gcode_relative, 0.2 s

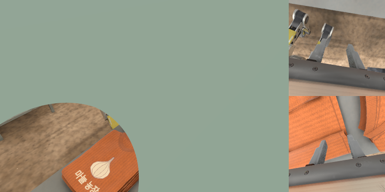R 491 -103 82, 0 0 -100, 22 -97 0, 50. L 287 -153 84, 1 0 -100, 23 -97 0, 50. Base. Camera 1185 -412 750, -74 39 -56, 51 86 -8

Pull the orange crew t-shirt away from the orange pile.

T1 G91 G1 X-0.1 Y0.3 Z0.2
T2 G91 G1 X0.0 Y0.5 Z0.1
M100 (base) 22.3 0.0 1.1
